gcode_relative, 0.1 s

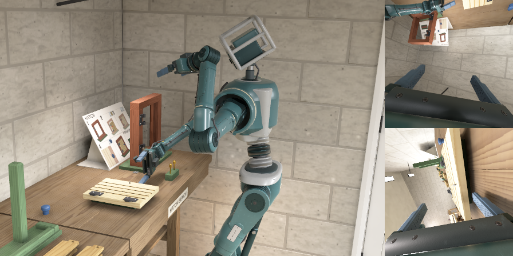R 466 157 88, 2 98 -19, 0 -19 -98, 110. L 276 301 562, 80 -44 -40, 49 87 4, 110. Base. Camera -299 1933 804, 28 -93 -25, -96 -29 4

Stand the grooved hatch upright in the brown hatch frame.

T1 G91 G1 X-0.7 Y3.4 Z-3.9 A0.0 B0.0 C0.0 S104.0
